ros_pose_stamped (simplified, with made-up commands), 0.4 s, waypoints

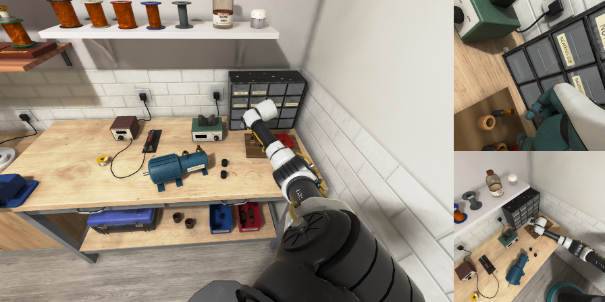R 471 -725 903, -13 -35 -93, 92 -38 2, 13, tips 15 27 124, 15 67 125, 7 43 74, -10 40 66, -21 39 60. Base. Head -46 42. Camera 64 -67 1465, 50 -53 -68, -72 -70 2
pose: {position: {x: 0.4709, y: -0.7250, z: 0.9027}, orientation: {x: 0.816, y: 0.545, z: -0.153, w: 0.114}}
gripper: {position: 0.0125}
thumb: {thumb_x: 0.0154, thumb_y: 0.0274, thumb_z: 0.1241}
index: {index_x: 0.0151, index_y: 0.0666, index_z: 0.1253}
middle: {middle_x: 0.0065, middle_y: 0.0432, middle_z: 0.0739}
ring: {ring_x: -0.0095, ring_y: 0.0405, ring_z: 0.0663}
little: {little_x: -0.0211, little_y: 0.0394, little_z: 0.0595}
base: {forward: 0.0000, left: 0.0000, turn_left: 0.000}
head: {pan: -0.799, tilt: 0.728}

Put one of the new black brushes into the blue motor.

pose: {position: {x: 0.4925, y: -0.7066, z: 0.8976}, orientation: {x: 0.795, y: 0.567, z: -0.175, w: 0.127}}
gripper: {position: 0.0121}
thumb: {thumb_x: 0.0154, thumb_y: 0.0273, thumb_z: 0.1241}
index: {index_x: 0.0154, index_y: 0.0666, index_z: 0.1253}
middle: {middle_x: 0.0064, middle_y: 0.0430, middle_z: 0.0736}
ring: {ring_x: -0.0096, ring_y: 0.0406, ring_z: 0.0663}
little: {little_x: -0.0210, little_y: 0.0394, little_z: 0.0593}
